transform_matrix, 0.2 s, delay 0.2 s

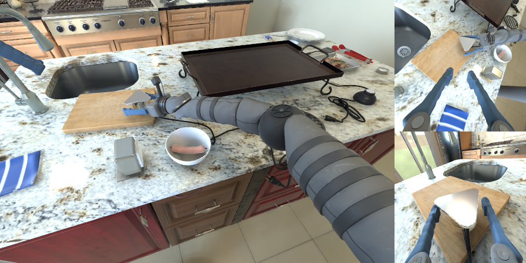R 667 332 55, 38 87 -32, 92 -40 1, 110. L 529 529 277, 35 -49 -80, -68 -72 15, 38. Camera 100 10 513, 69 8 -72, 12 -99 0
right matrix: 0.124 0.918 0.378 0.667 0.300 -0.398 0.867 0.332 0.946 0.006 -0.324 0.055; gripper: 0.110
left matrix: 0.650 -0.676 0.348 0.529 -0.488 -0.722 -0.490 0.529 0.582 0.148 -0.799 0.277; gripper: 0.038

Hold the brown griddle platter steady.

right matrix: 0.124 0.916 0.382 0.636 0.299 -0.402 0.866 0.258 0.946 0.007 -0.324 0.101; gripper: 0.107
left matrix: 0.650 -0.676 0.348 0.529 -0.489 -0.722 -0.489 0.528 0.582 0.148 -0.800 0.277
